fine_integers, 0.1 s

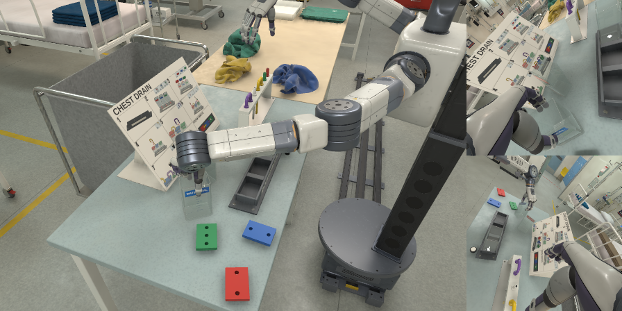R 539 210 351, 0 0 -100, 16 99 0, 96, tips 15 -12 123, 21 106 124, 4 106 125, -13 107 122, -28 104 102. L 418 721 117, 0 0 -100, -81 58 0, 51, tips 15 -12 124, 24 -78 125, 6 -78 126, -10 -40 62, -21 -40 56. Camera -31 1167 724, 45 -63 -63, -81 -59 0
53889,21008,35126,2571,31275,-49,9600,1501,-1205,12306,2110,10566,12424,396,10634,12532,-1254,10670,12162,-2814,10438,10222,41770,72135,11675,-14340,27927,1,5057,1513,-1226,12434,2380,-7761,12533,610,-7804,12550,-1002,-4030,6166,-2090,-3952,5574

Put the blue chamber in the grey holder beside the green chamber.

53880,20993,35133,2570,31274,-46,9600,1492,-1200,12307,2112,10562,12425,393,10631,12533,-1256,10666,12164,-2815,10434,10224,41737,71924,13072,-14400,27898,-2,3575,1634,-3504,12050,2273,-6481,12349,544,-6620,12260,-1009,-4037,5988,-2067,-3997,5441
